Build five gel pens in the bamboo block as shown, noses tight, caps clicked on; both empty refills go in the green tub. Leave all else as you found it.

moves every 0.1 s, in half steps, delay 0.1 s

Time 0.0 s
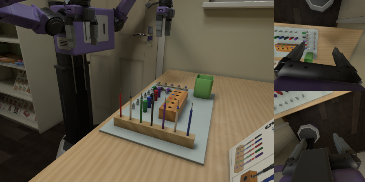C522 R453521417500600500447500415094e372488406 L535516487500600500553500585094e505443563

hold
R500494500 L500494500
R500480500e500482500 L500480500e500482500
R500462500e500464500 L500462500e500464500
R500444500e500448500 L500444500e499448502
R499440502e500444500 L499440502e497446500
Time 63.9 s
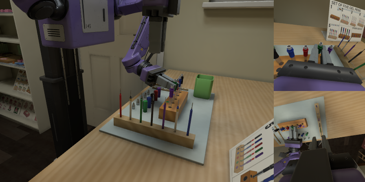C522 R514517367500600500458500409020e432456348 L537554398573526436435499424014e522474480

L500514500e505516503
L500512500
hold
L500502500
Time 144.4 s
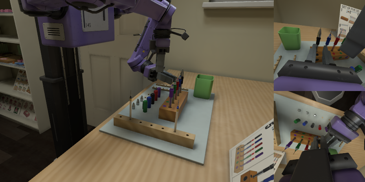C522 R527545427500600500494500600012e471480364 L542558429574521436435500424024e529471491

R593478456500458500500 L510506451e497516490
R578500462500464497500 L516504477e505510506
R559506473500472497500 L510502493e504504505
R530504485 L503500500
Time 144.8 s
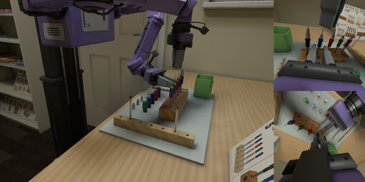C522 R542540419499600500471499596012e475481369 L543559420574521436435500424024e527474487

hold
R501500498
hold
hold
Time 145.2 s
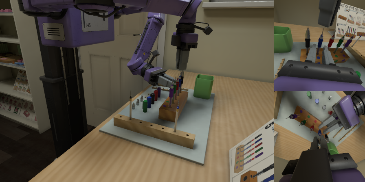C522 R545541418500600500466500594012e476482370 L542559420574521436434500425024e527474487

hold
hold
R499502502
R500506503
R502510504 L502500501
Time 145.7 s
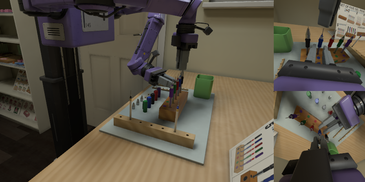C522 R545541418500600500467500594012e476482370 L543559420574521436434500425024e527474487

R500512503 L504500498
R500514503 L505500496
R499514502500498500500 L507500493
R500514500 L507500493
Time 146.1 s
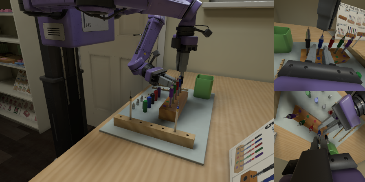C522 R545543419500600500467500594012e476483370 L543559420574521436434500425024e528474488

R500514500 L507500493
R500514500 L506500495
R500514500 L506500495
R500514500 L506500495
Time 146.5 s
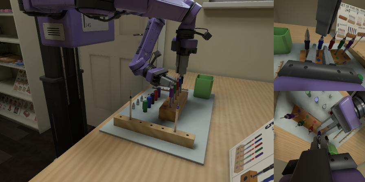C522 R545546418500600500466500594012e476484370 L545559418574521436434500425024e528475488

R500514500 L506500495
R500514500e498512499 L506500495
R500512500e498512499 L506500495
R500508500e498510499 L505498496
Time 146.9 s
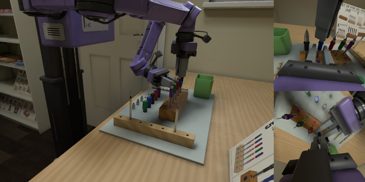C522 R545548418500600500466500594012e476485371 L546559417574521436434500425024e528475488

R499504502
hold
hold
R500502500
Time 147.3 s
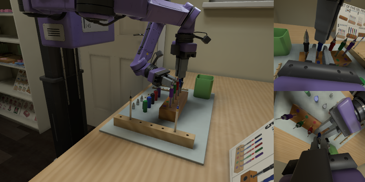C522 R545549419500600500466500594012e476487371 L546559417574521436434500425024e528475489

L500502500500500500476
hold
L500500500
hold
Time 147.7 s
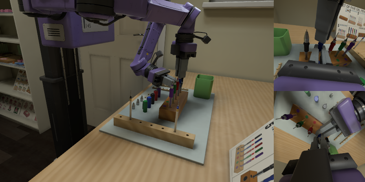C522 R545549419500600500466500594012e476487371 L546559417574521436435500424012e528475489

R500502500500506500500
R500502500500542500500
R500502500500588500500e500480500
R500502500500622500500
R500504500500634500500e504470505
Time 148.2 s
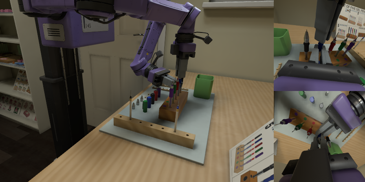C522 R545549418500600500487500599012e476485371 L546559417574521436434500425012e528475489

R500504500500636500500e502472504
R500502500500636500500
R500502500500636500500e504472508
R500502500500636500500
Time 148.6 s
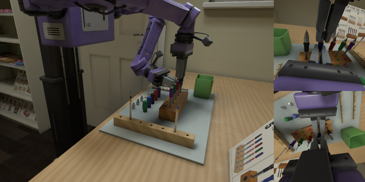C522 R545549419501600500564500577012e477479371 L546559417574521436434500425012e528475488

R500502500500636500500
R500502500502636501500e504464512
R500502500502636501500
R500502500500636500500e504468515
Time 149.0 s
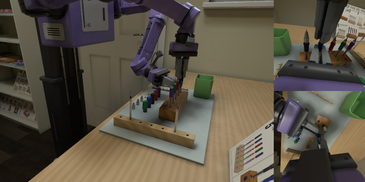C522 R545549419501600500600499504012e477473373 L546559417574521436434500425012e528475488

R500502500499636502500
R499502502499636502500e503468520
R500502500500636500500
R500502500500636500500
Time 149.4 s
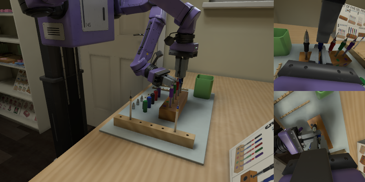C522 R545549418500600500570500428012e478466376 L546559417574521436434500425012e528475488

R500502500500636500500e503464527
R499502502502636501500
R499502502500634500500
R499502502500634500500e502464536
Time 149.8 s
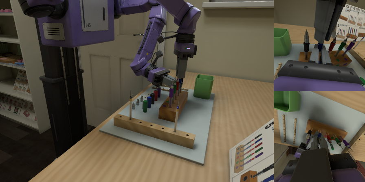C522 R545549418500600500494500400012e478460381 L546559417574521436434500425012e528475488

R499502502500636500500
R499502502500636500500e502470538
R499502502500636500500
R499502502500632500500
